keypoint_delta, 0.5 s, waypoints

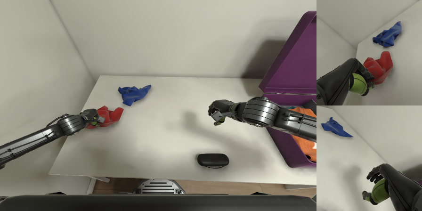R 254 464 289, 2 100 1, -11 -1 99, 36, tips 15 21 124, 21 73 126, 4 72 125, -13 73 122, -27 75 109. L -335 580 336, -1 100 8, 19 8 -98, 0, tips 15 -32 124, 21 -47 124, 3 -47 125, -12 -47 122, -28 -49 109. Base. Head 0 52. Camera 675, 0 79 62, 100 0 0

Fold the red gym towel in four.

R500500500500500496499500505t500500500 L504477503500499503501500495t505461481i497521489m502511494r500499500l500500500 B500500500 E499500
